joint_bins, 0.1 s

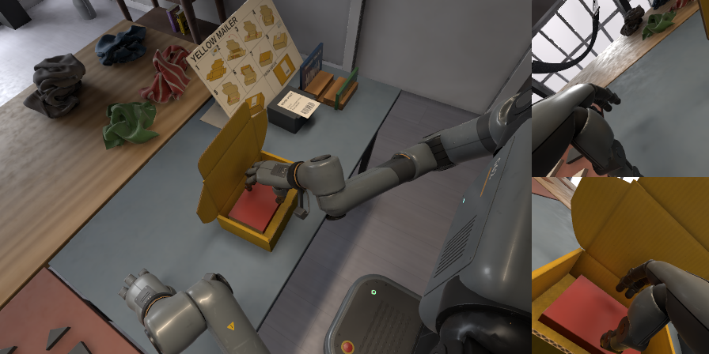R joints 19 23 -53 115 -15 -77 59, 526 -4 75, 27 2 -96, 96 10 27, 66, tips 17 5 124, 27 87 125, 6 88 125, -16 87 121. L joints 2 34 -1 121 24 -74 18, 556 340 113, 14 1 -99, -99 0 -14, 96, tips 17 17 120, 30 -110 121, 6 -111 123, -18 -111 119. Torso joints 661. Base. Camera 230 311 794, 37 -41 -83, -83 -55 -10

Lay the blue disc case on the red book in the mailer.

129 129 132 133 132 124 124 169 128 130 128 128 126 128 128 126 128 128 126 128 128 128 128 128 128 128 128 255 128 128 128 128 128 128 128 128 128 128 128 128 128 128 128 128
